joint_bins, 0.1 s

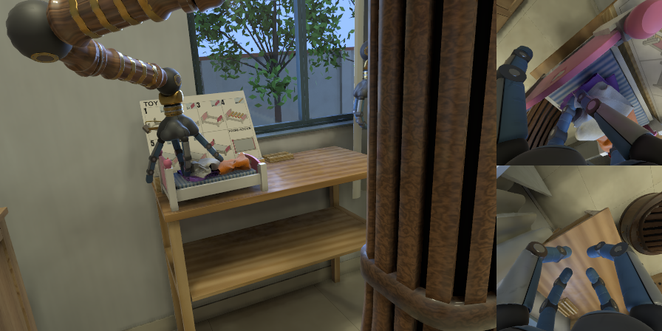R joints 67 91 -108 104 87 -72 -68, 636 -436 909, 0 0 -100, -25 97 0, 48, tips 0 -34 179, 34 0 178, 0 34 178, -34 0 178. L joints 62 83 -107 108 80 -74 -125, 623 331 862, 0 -5 -100, 99 14 -1, 0, tips 0 5 182, 116 0 177, 0 -13 182, -129 0 171. Torso joints 343. Base. Camera -446 514 1144, 90 -34 -26, -37 -92 -8

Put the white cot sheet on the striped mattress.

128 128 128 128 128 128 128 63 128 128 128 128 128 128 128 128 128 128 128 128 128 128 128 128 128 128 128 0 128 126 127 128 128 128 128 130 127 128 128 128 128 128 128 128
